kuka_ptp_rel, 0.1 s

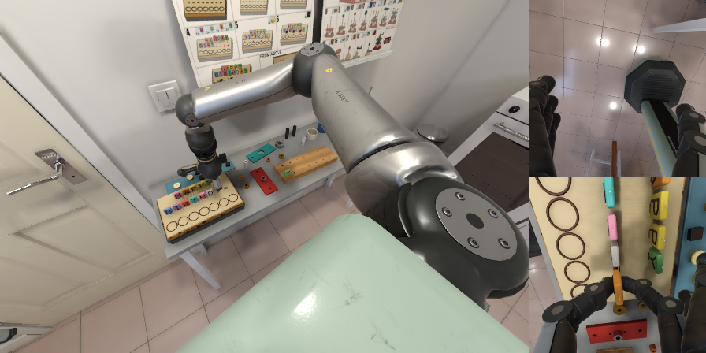R joints 98 30 -111 95 -72 2 162, 560 -160 98, 6 -1 -100, 99 -12 6, 1, tips 0 -10 144, 23 87 141, 0 8 146, -23 77 145. L joints -9 123 16 134 -69 25 -124, 368 366 260, 0 0 -100, 0 -100 0, 126, tips 0 76 145, 23 -74 147, 0 -74 147, -23 -74 147. Torso joints 739. Base. Head -37 51. Camera 116 -45 661, 50 -39 -77, -61 -80 0

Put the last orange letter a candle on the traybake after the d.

R: PTP_REL {A1 0.00, A2 0.06, A3 0.00, A4 0.05, A5 -0.01, A6 -0.02, A7 -0.01}
R: GRIP(0.0)
